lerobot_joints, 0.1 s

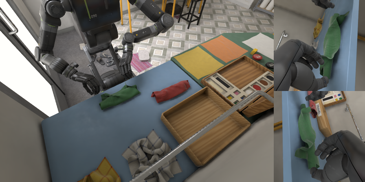R joints -7 36 3 125 57 -47 -54, 434 -240 57, 60 0 -80, 44 83 34, 26, tips 15 26 124, 21 67 125, 4 68 126, -13 68 121, -27 69 109. L joints 55 32 -88 122 -7 -61 39, 435 -17 56, 61 1 -79, -46 82 -35, 26, tips 15 -26 124, 21 -68 126, 4 -67 125, -13 -68 122, -28 -70 109. Torso joints 266. Base. Camera 926 -244 663, -50 28 -82, 52 85 -2
{"right_j1.pos": -6.5, "right_j2.pos": 35.9, "right_j3.pos": 2.8, "right_j4.pos": 124.5, "right_j5.pos": 57.2, "right_j6.pos": -47.4, "right_j7.pos": -53.7, "right_grip.pos": 27, "right_thumb_x.pos": 14.9, "right_thumb_y.pos": 26.4, "right_thumb_z.pos": 124.3, "right_index_x.pos": 21.2, "right_index_y.pos": 67.4, "right_index_z.pos": 125.1, "right_middle_x.pos": 4.1, "right_middle_y.pos": 67.5, "right_middle_z.pos": 125.5, "right_ring_x.pos": -12.6, "right_ring_y.pos": 67.6, "right_ring_z.pos": 121.5, "right_little_x.pos": -27.1, "right_little_y.pos": 69.5, "right_little_z.pos": 109.4, "left_j1.pos": 55.3, "left_j2.pos": 31.8, "left_j3.pos": -87.5, "left_j4.pos": 121.8, "left_j5.pos": -6.7, "left_j6.pos": -60.7, "left_j7.pos": 39.0, "left_grip.pos": 27, "left_thumb_x.pos": 14.8, "left_thumb_y.pos": -26.1, "left_thumb_z.pos": 124.4, "left_index_x.pos": 21.3, "left_index_y.pos": -67.6, "left_index_z.pos": 125.8, "left_middle_x.pos": 4.1, "left_middle_y.pos": -67.3, "left_middle_z.pos": 125.2, "left_ring_x.pos": -12.7, "left_ring_y.pos": -67.9, "left_ring_z.pos": 121.8, "left_little_x.pos": -27.9, "left_little_y.pos": -69.8, "left_little_z.pos": 109.3, "t1.pos": 265.8, "forward.pos": 0.0, "left.pos": 0.0, "turn_left.pos": 0.0}

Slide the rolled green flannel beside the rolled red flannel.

{"right_j1.pos": -2.5, "right_j2.pos": 40.0, "right_j3.pos": 3.3, "right_j4.pos": 124.3, "right_j5.pos": 60.5, "right_j6.pos": -54.4, "right_j7.pos": -49.1, "right_grip.pos": 27, "right_thumb_x.pos": 14.6, "right_thumb_y.pos": 26.0, "right_thumb_z.pos": 124.6, "right_index_x.pos": 21.2, "right_index_y.pos": 67.5, "right_index_z.pos": 125.1, "right_middle_x.pos": 4.1, "right_middle_y.pos": 67.7, "right_middle_z.pos": 125.6, "right_ring_x.pos": -12.6, "right_ring_y.pos": 67.3, "right_ring_z.pos": 121.7, "right_little_x.pos": -27.2, "right_little_y.pos": 69.6, "right_little_z.pos": 109.4, "left_j1.pos": 60.1, "left_j2.pos": 33.9, "left_j3.pos": -86.8, "left_j4.pos": 123.5, "left_j5.pos": 4.5, "left_j6.pos": -60.6, "left_j7.pos": 38.5, "left_grip.pos": 27, "left_thumb_x.pos": 14.7, "left_thumb_y.pos": -26.0, "left_thumb_z.pos": 124.4, "left_index_x.pos": 21.3, "left_index_y.pos": -67.6, "left_index_z.pos": 125.8, "left_middle_x.pos": 4.1, "left_middle_y.pos": -66.5, "left_middle_z.pos": 125.6, "left_ring_x.pos": -12.8, "left_ring_y.pos": -68.1, "left_ring_z.pos": 121.9, "left_little_x.pos": -27.4, "left_little_y.pos": -69.8, "left_little_z.pos": 109.4, "t1.pos": 265.4, "forward.pos": 0.0, "left.pos": 0.0, "turn_left.pos": 0.0}
